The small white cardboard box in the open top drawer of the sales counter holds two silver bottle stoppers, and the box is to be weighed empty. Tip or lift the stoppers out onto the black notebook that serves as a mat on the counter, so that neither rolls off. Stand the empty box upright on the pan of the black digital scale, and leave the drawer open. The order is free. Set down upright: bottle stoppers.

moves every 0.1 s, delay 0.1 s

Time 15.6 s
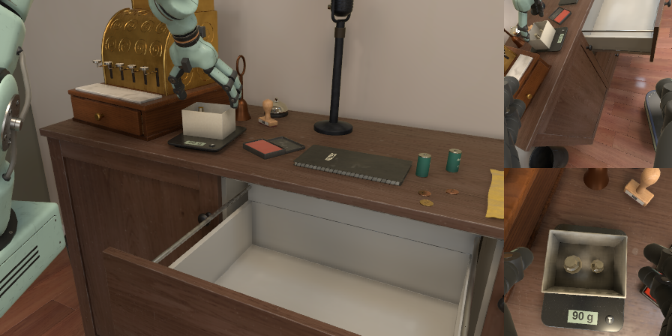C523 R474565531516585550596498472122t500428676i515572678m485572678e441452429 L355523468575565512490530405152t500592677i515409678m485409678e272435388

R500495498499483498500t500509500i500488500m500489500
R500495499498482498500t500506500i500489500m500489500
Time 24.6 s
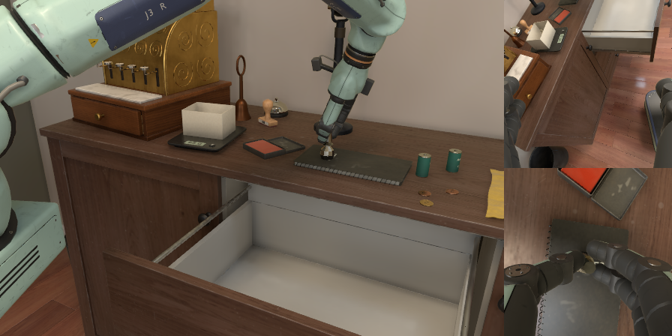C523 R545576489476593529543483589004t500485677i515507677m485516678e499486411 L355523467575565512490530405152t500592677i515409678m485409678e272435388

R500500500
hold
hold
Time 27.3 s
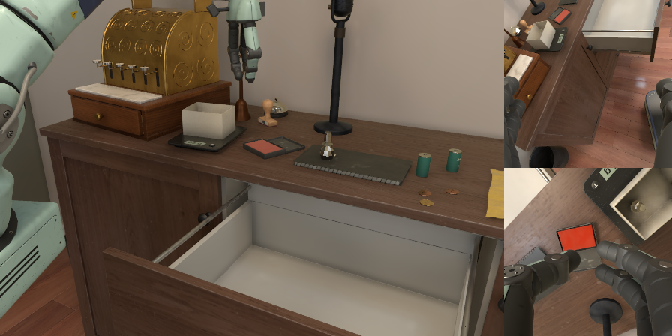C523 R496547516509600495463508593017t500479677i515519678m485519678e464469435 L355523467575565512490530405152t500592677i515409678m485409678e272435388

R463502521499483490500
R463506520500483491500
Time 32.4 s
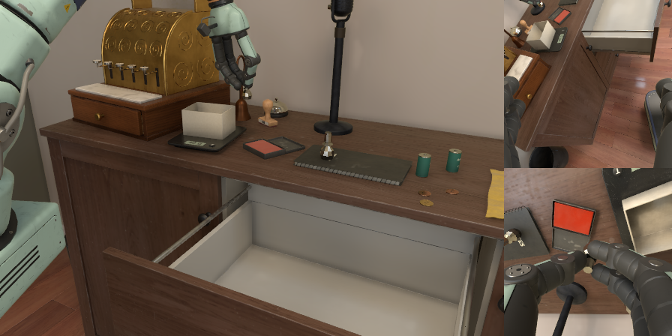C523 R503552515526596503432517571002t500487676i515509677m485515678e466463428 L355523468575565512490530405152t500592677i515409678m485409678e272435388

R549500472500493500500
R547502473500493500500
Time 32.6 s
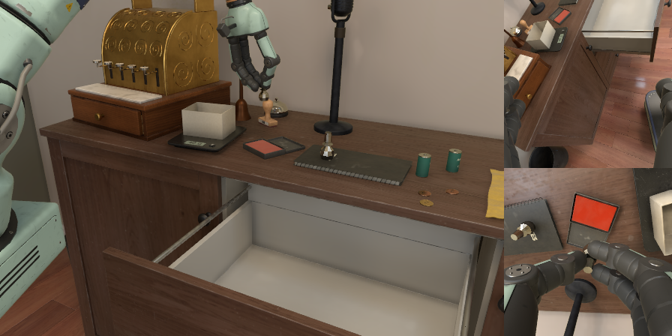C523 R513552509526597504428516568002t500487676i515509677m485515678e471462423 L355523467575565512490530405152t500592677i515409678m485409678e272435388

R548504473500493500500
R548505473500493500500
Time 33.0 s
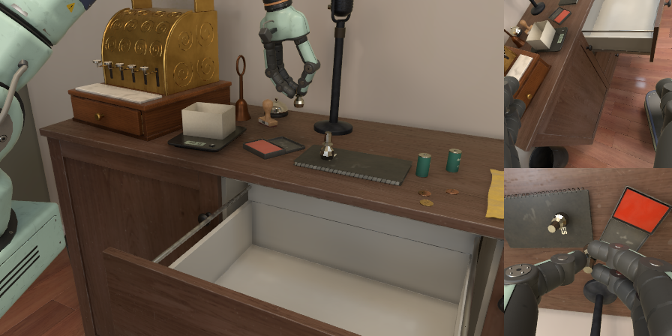C523 R533554498525597507421516560002t500487676i515509677m485515678e479463416 L355523467575565512490530405152t500592677i515409678m485409678e272435388

R547511473500493500500
R547514473500493500500
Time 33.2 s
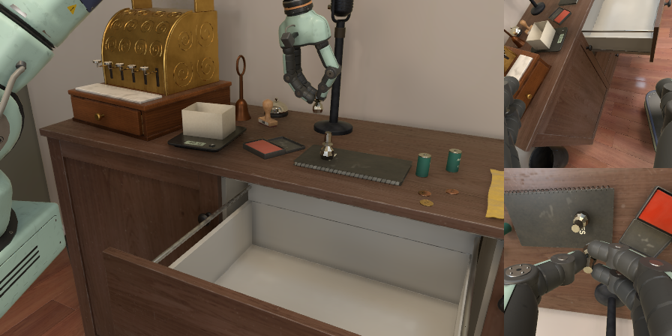C523 R541555494525596508420517557002t500487676i515509677m485515678e481464414 L355523467575565512490530405152t500592677i515409678m485409678e272435388

R546517474501493500500
R544521475501493500500t500502500m500495498
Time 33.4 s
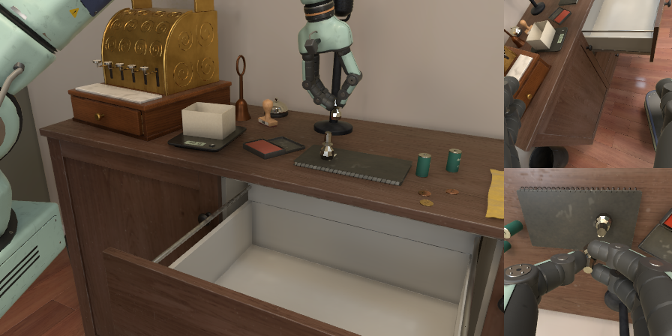C523 R553559487524597509416516552002t500487676i515509677m485515678e487468410 L355523467575565512490530405152t500592677i515409678m485409678e272435388

R540527478500495499500
R533532481500497499500
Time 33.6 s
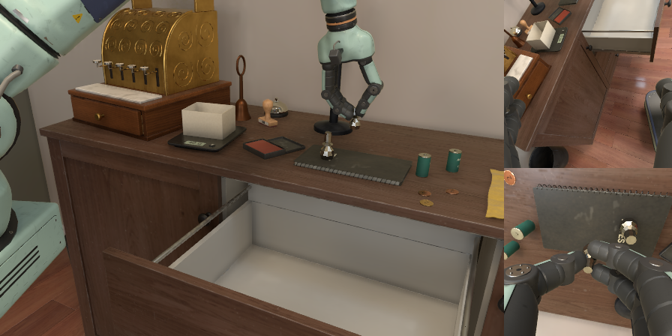C523 R560562483524597511414516548002t500487676i515509677m485515678e490470409 L355523467575565512490530405152t500592677i515409678m485409678e272435388

R522532488
R513528493
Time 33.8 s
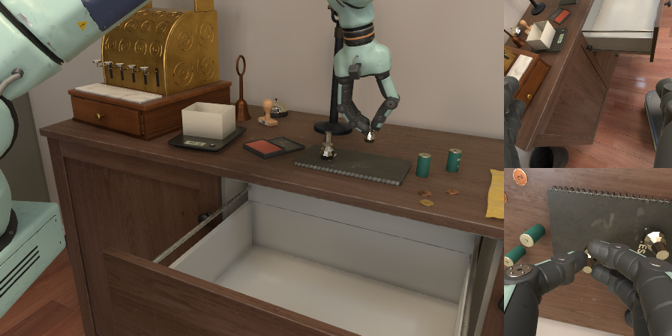C523 R569571478524597511413516546002t500487677i515509677m485514678e495477408 L355523467575565512490530405152t500592677i515409678m485409678e272435388

R504521497
R501514499
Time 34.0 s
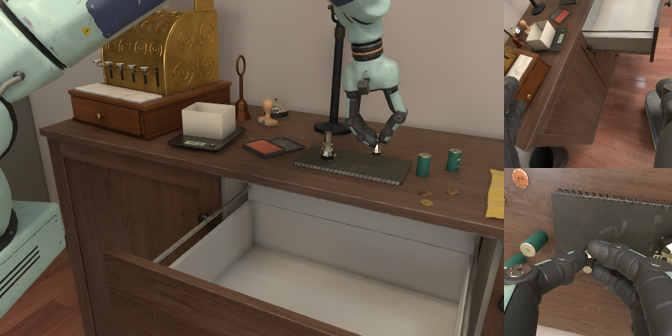C523 R571577477524596511413516546002t500487677i515509677m485514678e497479409 L355523467575565512490530405152t500592677i515409678m485409678e272435388

R500507500
R500502500500499500500
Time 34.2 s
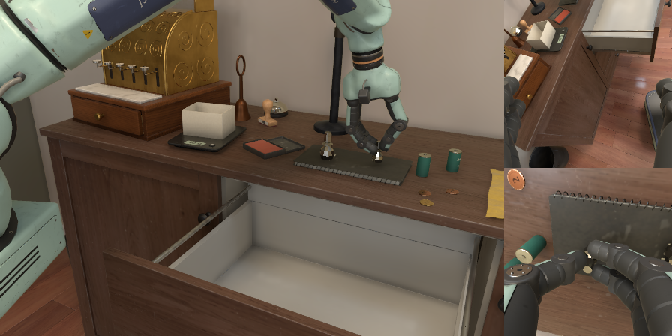C523 R571579477524596511413516546002t500487677i515509677m485514678e497480409 L355523467575565512490530405152t500592677i515409678m485409678e272435388

hold
hold
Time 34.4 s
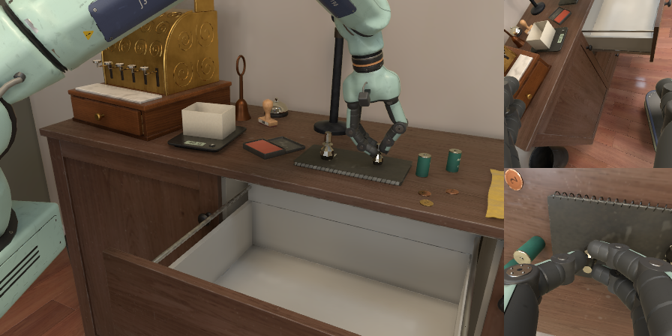C523 R571580477524596511412516545002t500487677i515509677m485514678e497480409 L355523467575565512490530405152t500592677i515409678m485409678e272435388

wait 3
R500501500
R500503500
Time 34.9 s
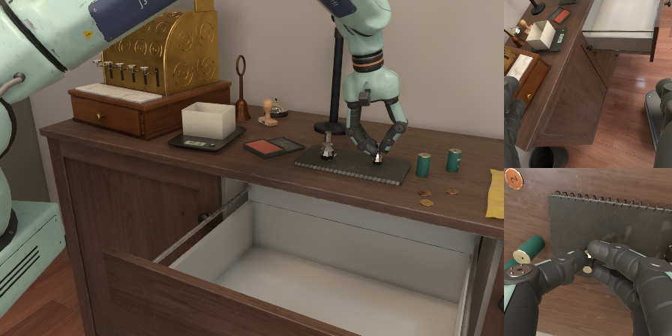C523 R571579477524596511412516545002t500487677i515509677m485514678e497480409 L355523467575565512490530405152t500592677i515409678m485409678e272435388

R500505500
R499505500
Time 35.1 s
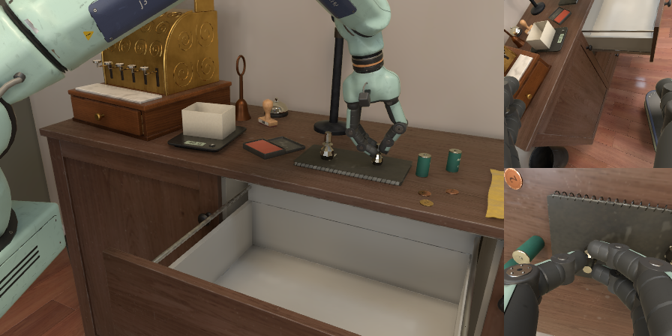C523 R571580477524596511412516545002t500487677i515509677m485514678e497480409 L355523467575565512490530405152t500592677i515409678m485409678e272435388

R499505500
R500499500
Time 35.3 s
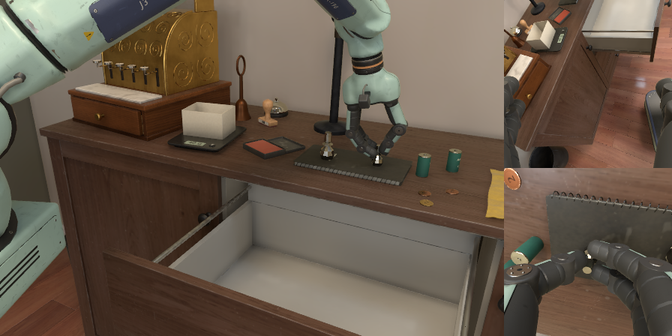C523 R571581477524596511412516545002t500487677i515509677m485514677e497480409 L355523467575565512490530405152t500592677i515409678m485409678e272435388

hold
hold
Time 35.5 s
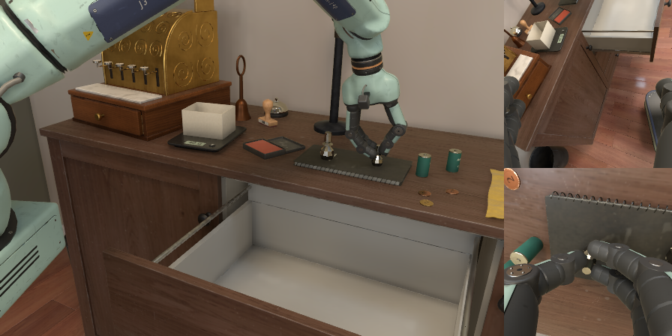C523 R571581477524596511412516545002t500487677i515509677m485514677e497480409 L355523467575565512490530405152t500592677i515409678m485409678e272435388

hold
hold
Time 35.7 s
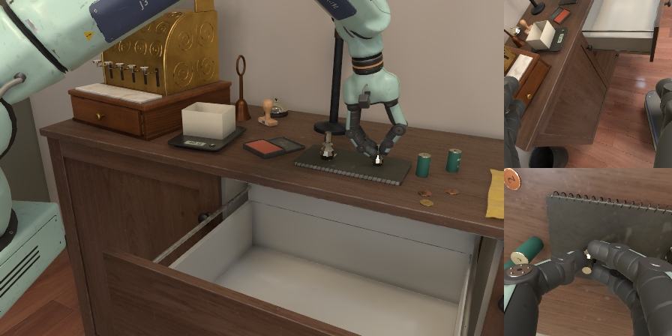C523 R571581477524596511412516545002t500487677i515509677m485514677e497480409 L355523467575565512490530405152t500592677i515409678m485409678e272435388

hold
Rt500502499m500498499
R500499500t500501500m500499500
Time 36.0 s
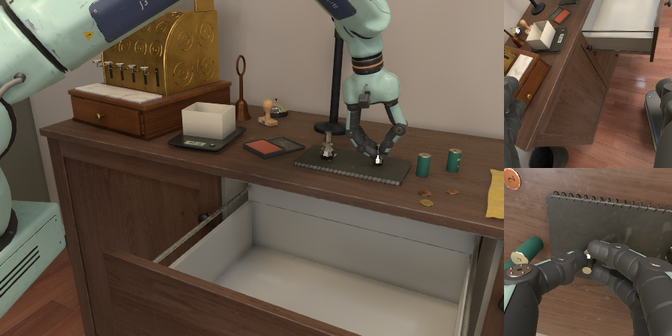C523 R571581477524596511412516545002t500487677i515509677m485514677e497480409 L355523467575565512490530405152t500592677i515409678m485409678e272435388

R500498500t500499500i500501500m500501500
R500497500
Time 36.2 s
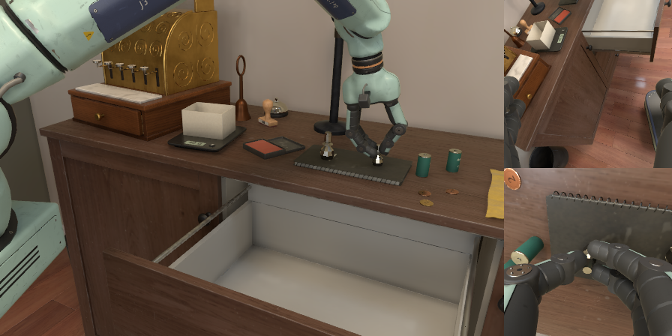C523 R571580477524596511412516545003t500486677i515509677m485515678e497480409 L355523467575565512490530405152t500592677i515409678m485409678e272435388

R499495500t500498500i500502500m500501500
R499491500i500502500m500501500
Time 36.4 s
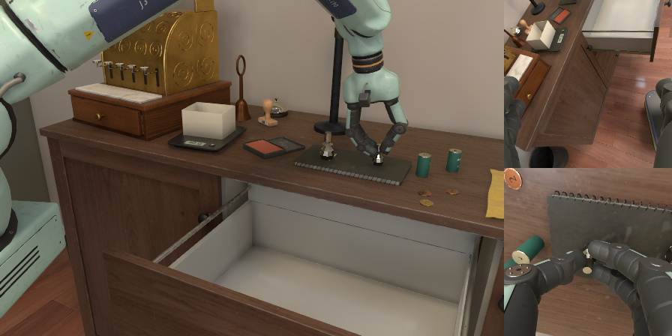C523 R571580477524596511412516545004t500485677i515509677m485515678e497480409 L355523467575565512490530405152t500592677i515409678m485409678e272435388

R499485499t500495500i500506500m500505500
R499478499t500492500i500510501m500509500
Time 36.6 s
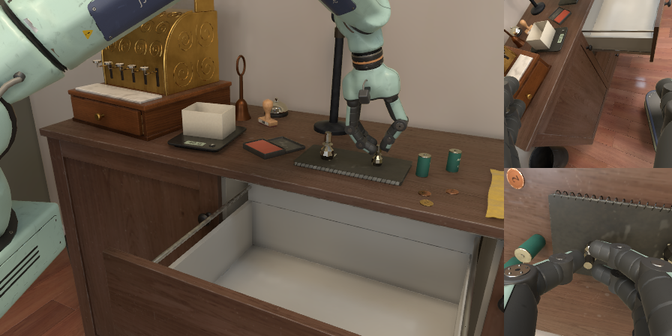C523 R571577477524596511412516545008t500484677i515511677m485516678e496479408 L355523467575565512490530405152t500592677i515409678m485409678e272435388

R496470498t500489500i500513501m500511500
R493463497t500489499i500514501m500512500
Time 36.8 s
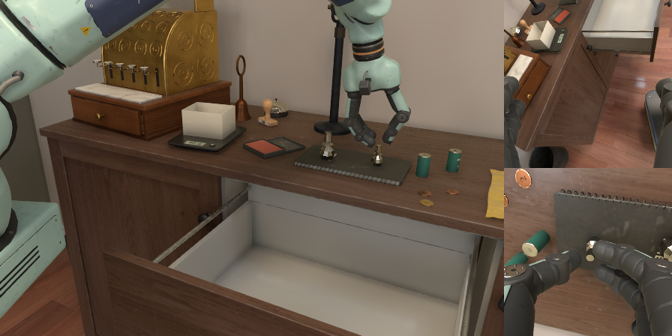C523 R570571476524596512412516545021t500478677i515519677m485523678e495476407 L355523467575565512490530405152t500592677i515409678m485409678e272435388

R490458495t500489499i500514500m500512500
R488457494t500491499i500510500
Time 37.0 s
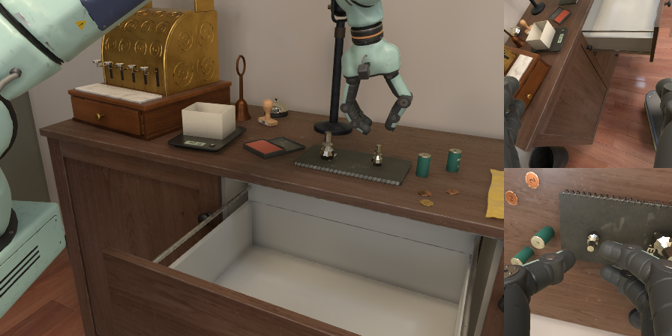C523 R569564476524596512412517545031t500472677i515525678m485528678e494473406 L355523467575565512490530405152t500592677i515409678m485409678e272435388

R488462494t500495500m500504500
R490470495
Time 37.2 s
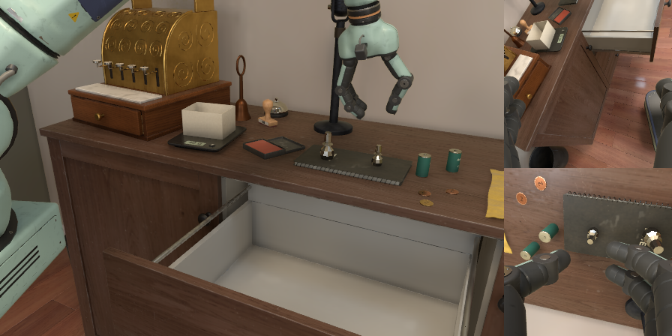C523 R566553474524596512412517545044t500466676i515532678m485534678e489466403 L355523467575565512490530405152t500592677i515409678m485409678e272435388

R493479496m500499500
R496486498
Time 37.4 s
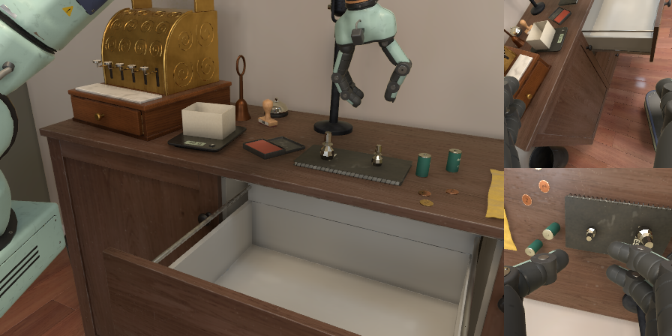C523 R564549473524596512412517545045t500466676i515532678m485534678e488464402 L355523467575565512490530405152t500592677i515409678m485409678e272435388

R498493499
hold
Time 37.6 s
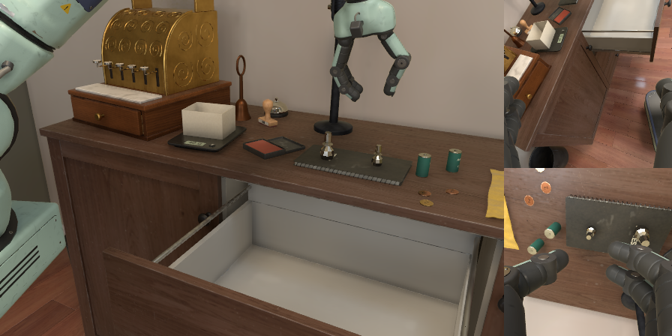C523 R563547473524596512412516545044t500466676i515532678m485533678e487463401 L355523467575565512490530405152t500592677i515409678m485409678e272435388

hold
hold
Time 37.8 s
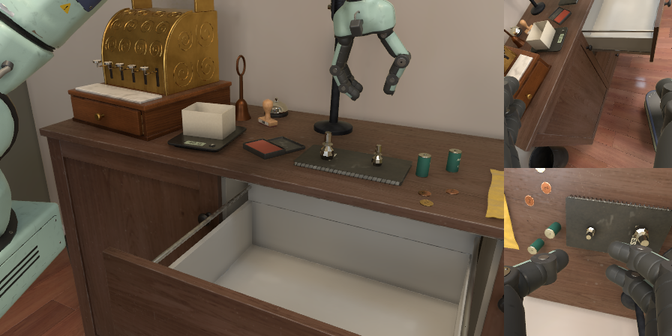C523 R563547473524596511412516545044t500466676i515532678m485533678e487463401 L355523467575565512490530405152t500592677i515409678m485409678e272435388

hold
hold
